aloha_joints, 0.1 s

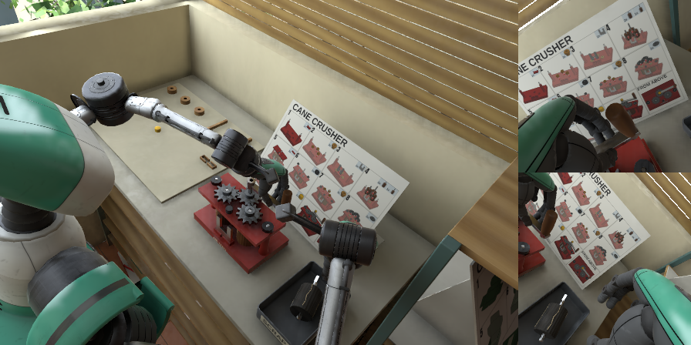R joints 127 97 -84 120 95 -83 15, 430 -376 258, -1 0 -100, 98 18 -1, 44, tips 15 17 124, 23 76 126, 6 77 126, -10 40 66, -21 39 59. L joints 115 6 -90 89 67 -77 85, 527 -155 186, 1 -15 -99, -100 9 -2, 10, tips 16 -35 123, 23 -61 125, 6 -61 124, -11 -43 56, -22 -42 51. Torso joints 179. Base. Camera 9 -489 846, 59 44 -68, 66 -74 9
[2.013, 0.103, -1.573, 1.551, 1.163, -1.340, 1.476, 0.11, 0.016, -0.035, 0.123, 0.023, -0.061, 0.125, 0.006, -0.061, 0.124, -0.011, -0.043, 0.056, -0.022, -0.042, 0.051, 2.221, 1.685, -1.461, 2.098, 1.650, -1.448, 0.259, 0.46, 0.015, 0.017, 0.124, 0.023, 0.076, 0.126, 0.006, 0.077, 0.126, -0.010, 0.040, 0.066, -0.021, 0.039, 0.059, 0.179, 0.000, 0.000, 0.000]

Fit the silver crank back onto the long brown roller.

[2.012, 0.105, -1.575, 1.557, 1.159, -1.345, 1.486, 0.00, 0.017, -0.056, 0.115, 0.022, -0.051, 0.122, 0.005, -0.050, 0.119, -0.011, -0.043, 0.055, -0.021, -0.041, 0.052, 2.221, 1.685, -1.461, 2.100, 1.651, -1.448, 0.259, 0.46, 0.015, 0.016, 0.124, 0.023, 0.076, 0.126, 0.006, 0.077, 0.126, -0.010, 0.040, 0.066, -0.021, 0.039, 0.059, 0.180, 0.000, 0.000, 0.000]
